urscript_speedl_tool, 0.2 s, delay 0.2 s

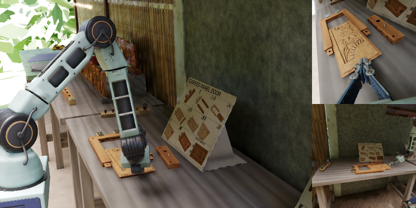R -96 655 1503, 0 63 77, 100 1 -1, 0. Base. Camera 686, -1 26 96, 100 5 0

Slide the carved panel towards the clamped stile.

speedl(in_tool([0.070, -0.038, 0.086, 0.00, 0.00, 0.00]), a=5)
rq_move(255)
set_base([0.000, 0.000, 0.00])
